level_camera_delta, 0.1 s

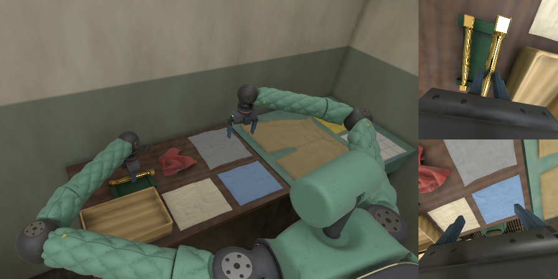R 209 813 1099, 0 100 0, 94 0 35, 110. L -277 987 947, 0 100 0, 48 0 -88, 21. Camera 1073, 5 62 79, 100 -7 0

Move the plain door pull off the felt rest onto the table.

R500500500 L526480499500500500479
